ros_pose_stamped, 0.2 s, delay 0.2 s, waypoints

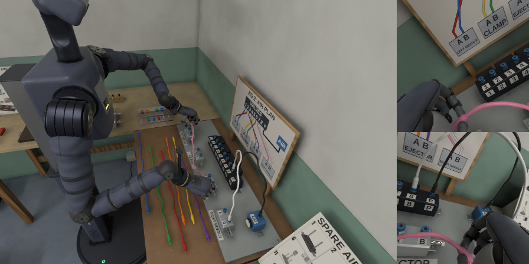R 471 -263 99, 23 13 -96, 92 -35 17, 1, tips 17 35 106, 19 56 108, 6 45 63, -10 43 56, -22 42 51. L 498 149 126, 17 -8 -98, -98 -11 -16, 0, tips 17 -36 105, 19 -56 108, 7 -45 63, -10 -42 56, -22 -42 51. Base. Camera 304 -762 843, 19 75 -63, 98 -21 4
right_pose: {position: {x: 0.4711, y: -0.2629, z: 0.0986}, orientation: {x: 0.811, y: 0.569, z: 0.132, w: 0.013}}
right_gripper: {position: 0.0008}
right_thumb: {thumb_x: 0.0170, thumb_y: 0.0346, thumb_z: 0.1060}
right_index: {index_x: 0.0190, index_y: 0.0557, index_z: 0.1083}
right_middle: {middle_x: 0.0063, middle_y: 0.0452, middle_z: 0.0630}
right_ring: {ring_x: -0.0099, ring_y: 0.0431, ring_z: 0.0563}
right_little: {little_x: -0.0221, little_y: 0.0420, little_z: 0.0512}
left_pose: {position: {x: 0.4982, y: 0.1488, z: 0.1256}, orientation: {x: -0.738, y: 0.668, z: -0.091, w: 0.025}}
left_gripper: {position: 0.0000}
left_thumb: {thumb_x: 0.0166, thumb_y: -0.0355, thumb_z: 0.1054}
left_index: {index_x: 0.0186, index_y: -0.0555, index_z: 0.1082}
left_middle: {middle_x: 0.0067, middle_y: -0.0450, middle_z: 0.0630}
left_ring: {ring_x: -0.0101, ring_y: -0.0425, ring_z: 0.0560}
left_little: {little_x: -0.0222, little_y: -0.0422, little_z: 0.0508}
base: {forward: 0.0000, left: 0.0000, turn_left: 0.000}

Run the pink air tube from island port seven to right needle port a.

right_pose: {position: {x: 0.4803, y: -0.2690, z: 0.1093}, orientation: {x: 0.866, y: 0.457, z: 0.201, w: -0.018}}
right_gripper: {position: 0.0000}
right_thumb: {thumb_x: 0.0184, thumb_y: 0.0437, thumb_z: 0.1016}
right_index: {index_x: 0.0205, index_y: 0.0464, index_z: 0.1030}
right_middle: {middle_x: 0.0063, middle_y: 0.0447, middle_z: 0.0637}
right_ring: {ring_x: -0.0099, ring_y: 0.0428, ring_z: 0.0569}
right_little: {little_x: -0.0218, little_y: 0.0419, little_z: 0.0514}
left_pose: {position: {x: 0.5206, y: 0.0928, z: 0.1336}, orientation: {x: -0.712, y: 0.683, z: -0.154, w: -0.056}}
left_thumb: {thumb_x: 0.0201, thumb_y: -0.0544, thumb_z: 0.0939}
left_index: {index_x: 0.0229, index_y: -0.0376, index_z: 0.0949}
left_middle: {middle_x: 0.0067, middle_y: -0.0443, middle_z: 0.0639}
left_ring: {ring_x: -0.0106, ring_y: -0.0418, ring_z: 0.0567}
left_little: {little_x: -0.0216, little_y: -0.0424, little_z: 0.0514}
